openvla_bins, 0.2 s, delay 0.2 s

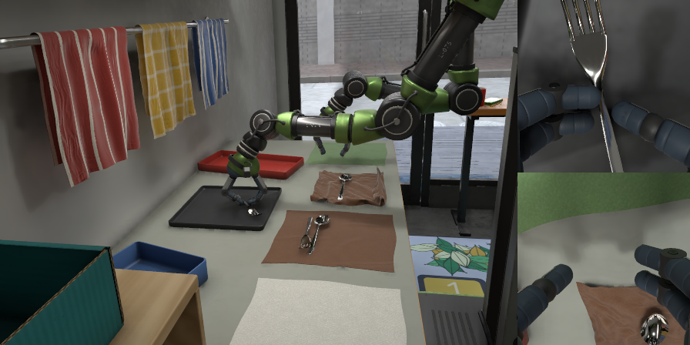R 254 -75 1537, 6 94 33, 95 5 -31, 50, tips 0 -34 145, 12 33 147, -12 33 146. L -35 93 1271, 7 97 24, -100 8 -5, 10, tips 0 15 129, 12 -11 128, -12 -14 130. Base. Camera 515, -6 -94 -33

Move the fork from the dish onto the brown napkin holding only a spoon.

128 128 128 128 128 128 102 128 128 128 128 128 128 128 128 128 128 128 128 128 128 128 50 128 128 128 128 128 128 128 128 128 128 128 128
